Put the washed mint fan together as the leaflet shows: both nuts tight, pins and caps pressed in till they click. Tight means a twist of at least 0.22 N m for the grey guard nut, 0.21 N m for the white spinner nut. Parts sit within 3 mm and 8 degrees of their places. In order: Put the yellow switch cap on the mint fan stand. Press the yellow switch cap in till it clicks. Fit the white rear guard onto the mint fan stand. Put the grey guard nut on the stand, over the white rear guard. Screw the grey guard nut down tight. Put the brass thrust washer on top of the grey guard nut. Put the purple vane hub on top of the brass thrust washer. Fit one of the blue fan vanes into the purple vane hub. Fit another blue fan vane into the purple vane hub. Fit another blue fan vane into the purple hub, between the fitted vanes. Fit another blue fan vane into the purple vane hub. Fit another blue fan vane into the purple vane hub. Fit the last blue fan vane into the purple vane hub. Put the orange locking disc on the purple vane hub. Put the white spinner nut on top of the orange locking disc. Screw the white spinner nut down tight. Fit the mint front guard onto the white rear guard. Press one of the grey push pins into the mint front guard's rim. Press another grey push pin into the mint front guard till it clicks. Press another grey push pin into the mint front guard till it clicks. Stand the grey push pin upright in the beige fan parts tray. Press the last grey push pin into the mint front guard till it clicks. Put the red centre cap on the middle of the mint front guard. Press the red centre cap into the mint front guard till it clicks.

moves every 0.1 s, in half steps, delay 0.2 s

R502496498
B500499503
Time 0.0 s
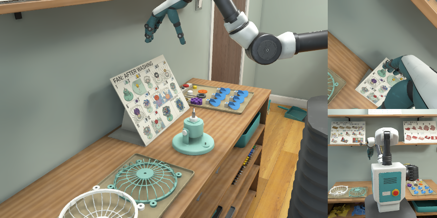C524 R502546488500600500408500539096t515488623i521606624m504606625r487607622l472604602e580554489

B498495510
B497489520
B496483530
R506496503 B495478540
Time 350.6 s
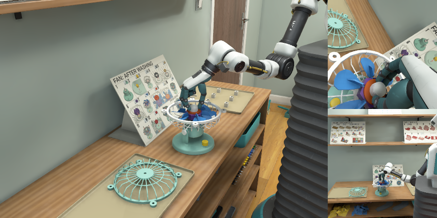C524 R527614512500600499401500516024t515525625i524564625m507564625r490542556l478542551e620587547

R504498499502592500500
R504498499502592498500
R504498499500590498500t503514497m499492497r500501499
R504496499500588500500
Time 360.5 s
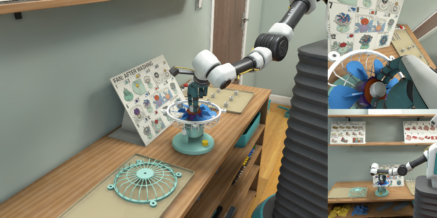C524 R528614513500600501488499599036t515521625i524572625m506572625r490541563l479539557e601563527

R504496499500422500500l500500502
R504498501500406500500r500499501
R502498500500400500500r500499501
R500496500500396500500
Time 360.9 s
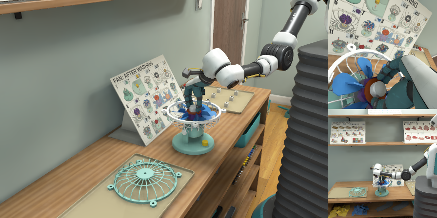C524 R528614512500600500440500580036t515521625i524572625m506572625r490541565l478539559e612576534

R500496500500396500500
R502498498500396502500
R502498498500394502500
R502496498500394500500
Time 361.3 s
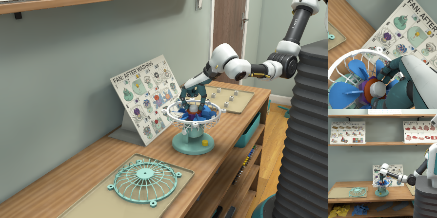C524 R528614512500600500402500517036t515521625i524572625m506572625r490540566l478539560e620586546

R502496498500394500500
R502496498498394500500
R502498498498394498500
R502496498498394498500
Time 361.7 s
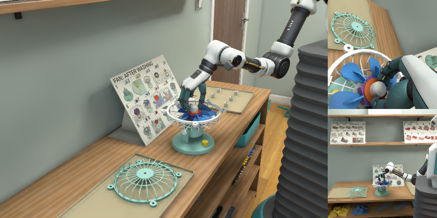C524 R528614512499600501423500437036t515521625i524572625m506572625r490540566l478539560e615588562

R503496496498394498500
R504496499498396498500
R504496499498394498500
R504496499498400498500
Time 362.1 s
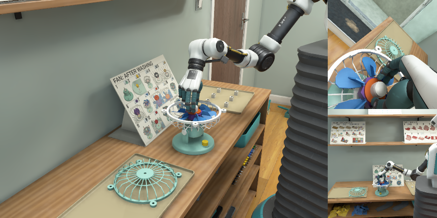C524 R528614512499600501487501401036t515521625i524572625m506572625r490540566l478539560e601581569

R502494500500406498500
R504494501500420498500
R504492499500438498500
R506494499500464498500
